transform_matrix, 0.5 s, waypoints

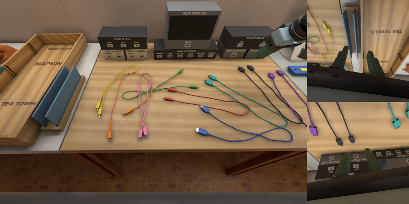R 676 -428 128, 43 11 -90, -23 97 1, 36. L 460 391 234, 25 -7 -97, 26 97 0, 45. Base. Head 0 53. Camera 211 0 429, 60 0 -80, 0 -100 0
right matrix: -0.874 -0.230 0.428 0.676 -0.202 0.973 0.109 -0.428 -0.442 0.009 -0.897 0.128; gripper: 0.036
left matrix: -0.932 0.259 0.254 0.460 0.250 0.966 -0.065 0.391 -0.262 0.003 -0.965 0.234; gripper: 0.045
base: 0.000 0.000 0.000
head: 0.001 0.924

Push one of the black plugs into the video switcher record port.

right matrix: -0.849 -0.218 0.481 0.729 -0.189 0.976 0.108 -0.438 -0.493 0.001 -0.870 0.074
left matrix: -0.932 0.259 0.253 0.461 0.250 0.966 -0.066 0.391 -0.262 0.002 -0.965 0.234
head: 0.001 0.922
